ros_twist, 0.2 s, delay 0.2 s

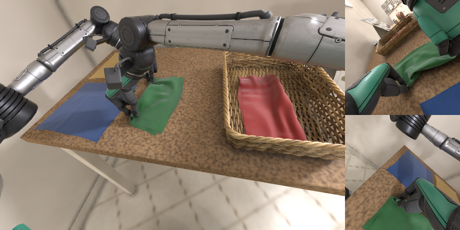R 444 277 818, 0 -8 -100, -15 99 -8, 0, tips 15 41 125, 20 53 126, 7 45 63, -10 43 56, -22 42 51. L 616 305 818, 1 -7 -100, -15 99 -7, 0, tips 13 -38 126, 17 -50 125, 6 -45 63, -10 -43 56, -22 -42 51. Base. Head 22 28. Camera 242 35 1097, 59 33 -74, 35 -93 -14

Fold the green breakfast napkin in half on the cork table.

right_twist: {linear: {x: 0.002, y: -0.010, z: 0.003}, angular: {x: -0.11, y: -0.02, z: 0.00}}
right_gripper: {position: 0.000}
right_thumb: {thumb_x: -0.004, thumb_y: -0.033, thumb_z: 0.008}
right_index: {index_x: -0.007, index_y: 0.031, index_z: 0.010}
right_middle: {middle_x: 0.000, middle_y: -0.001, middle_z: 0.012}
right_ring: {ring_x: 0.000, ring_y: -0.004, ring_z: 0.009}
right_little: {little_x: -0.002, little_y: 0.001, little_z: 0.009}
left_twist: {linear: {x: 0.000, y: -0.011, z: -0.002}, angular: {x: -0.13, y: -0.03, z: 0.00}}
left_gripper: {position: 0.000}
left_thumb: {thumb_x: -0.003, thumb_y: 0.047, thumb_z: 0.014}
left_index: {index_x: -0.010, index_y: -0.042, index_z: 0.016}
left_middle: {middle_x: 0.000, middle_y: 0.001, middle_z: 0.015}
left_ring: {ring_x: 0.002, ring_y: 0.005, ring_z: 0.010}
left_little: {little_x: 0.000, little_y: 0.000, little_z: 0.000}
cmd_vel: {linear: {x: 0.000, y: 0.000}, angular: {z: 0.00}}
head: {pan: 0.00, tilt: 0.00}
